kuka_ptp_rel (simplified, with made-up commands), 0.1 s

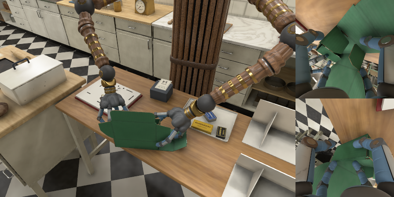R joints 47 80 -125 94 54 -28 -41, 758 -197 69, 43 31 -85, -40 91 13, 80, tips 0 -50 179, 47 -1 178, -1 50 178, -49 0 178. L joints 37 80 -132 91 127 -5 -59, 697 30 68, 26 -68 -69, -19 67 -72, 132, tips 0 69 179, 86 0 178, 0 -83 179, -85 1 178. Torso joints 518. Base. Camera 1333 276 863, -69 -33 -65, -41 91 -3

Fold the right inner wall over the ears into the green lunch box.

R: PTP_REL {A1 -0.44, A2 0.76, A3 -1.17, A4 0.02, A5 -2.39, A6 0.90, A7 -0.47}
L: GRIP(149.8)
